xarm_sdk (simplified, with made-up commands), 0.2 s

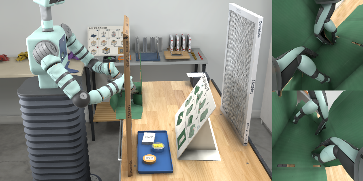R 480 -84 964, 1 2 -100, 55 83 2, 0, tips 16 36 103, 18 46 104, 3 48 104. L 439 4 976, 5 -1 -100, -100 6 -5, 75, tips 13 3 104, 18 -83 106, 4 -86 106. Base. Camera 481 -1935 1821, 1 92 -39, 100 -1 -2
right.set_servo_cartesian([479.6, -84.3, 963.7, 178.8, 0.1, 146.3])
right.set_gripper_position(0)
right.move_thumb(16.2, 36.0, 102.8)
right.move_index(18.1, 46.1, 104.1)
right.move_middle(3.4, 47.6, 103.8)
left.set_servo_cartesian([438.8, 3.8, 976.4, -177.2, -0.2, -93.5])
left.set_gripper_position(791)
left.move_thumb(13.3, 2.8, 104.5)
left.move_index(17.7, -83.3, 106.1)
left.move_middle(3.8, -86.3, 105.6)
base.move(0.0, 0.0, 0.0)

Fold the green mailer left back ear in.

right.set_servo_cartesian([481.7, -86.6, 950.7, 179.7, 0.3, 146.3])
right.set_gripper_position(1)
right.move_thumb(15.2, 47.0, 98.3)
right.move_index(17.4, 39.1, 101.8)
right.move_middle(3.4, 46.6, 103.4)
left.set_servo_cartesian([447.7, 15.7, 1017.0, -173.9, -0.8, -97.7])
left.set_gripper_position(670)
left.move_thumb(13.1, -2.3, 105.3)
left.move_index(17.7, -79.5, 106.2)
left.move_middle(3.8, -81.2, 105.6)
base.move(0.2, 0.0, 0.0)
